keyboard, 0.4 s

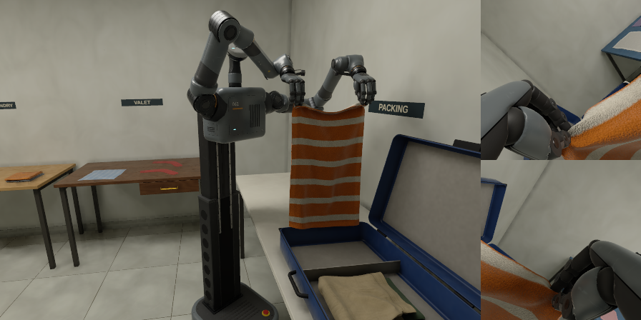R 235 52 1146, 4 97 -23, 17 -23 -96, 0, tips 16 43 122, 24 57 125, 6 58 126, -13 49 121. L 515 55 1181, 3 98 -21, -6 21 98, 0, tips 19 -46 121, 25 -60 125, 6 -58 126, -13 -51 121. Base. Camera 723, 0 25 97, 100 2 0

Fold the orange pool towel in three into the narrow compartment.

R> f40 s1 L> f41
